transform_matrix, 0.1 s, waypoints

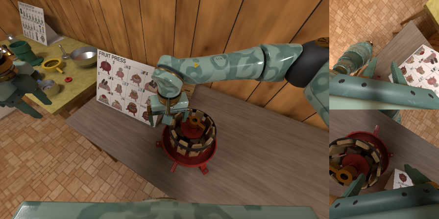R 391 -8 216, 0 0 -100, -17 99 0, 110. L 361 369 321, 1 1 -100, 100 -1 1, 40. Base. Camera 126 2 630, 61 1 -80, 1 -100 0
right matrix: -0.986 -0.168 -0.001 0.391 -0.168 0.986 -0.002 -0.008 0.002 -0.002 -1.000 0.216; gripper: 0.110
left matrix: 0.005 1.000 0.007 0.361 1.000 -0.006 0.006 0.369 0.006 0.007 -1.000 0.321; gripper: 0.040
base: 0.000 0.000 0.000

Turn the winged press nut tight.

right matrix: -0.985 -0.175 0.011 0.413 -0.175 0.984 -0.018 -0.040 -0.008 -0.020 -1.000 0.215
left matrix: 0.005 1.000 0.007 0.360 1.000 -0.005 0.006 0.368 0.006 0.006 -1.000 0.321
